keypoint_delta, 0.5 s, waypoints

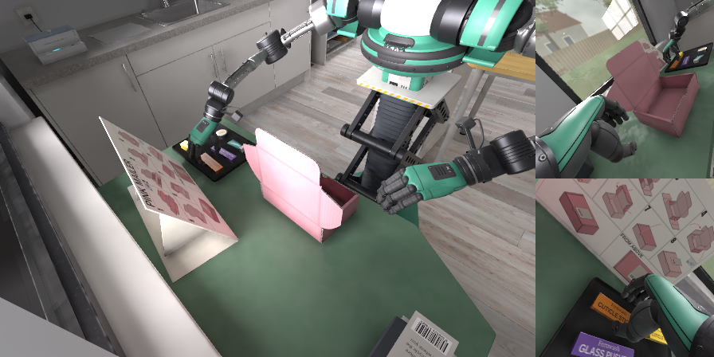R -257 599 715, -4 100 6, -75 1 -66, 45, tips 15 17 124, 21 77 125, 4 77 125, -12 77 121, -27 79 109. L 236 492 398, -38 92 10, 92 37 11, 40, tips 15 -19 124, 21 -74 126, 4 -74 125, -13 -75 121, -28 -76 109. Base. Camera 643, -6 71 70, 100 9 0

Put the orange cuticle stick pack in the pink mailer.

R500526501502499503495499497t500500500i500500500r500500500l500500500 L500499499t500500500l500501500 B500500500
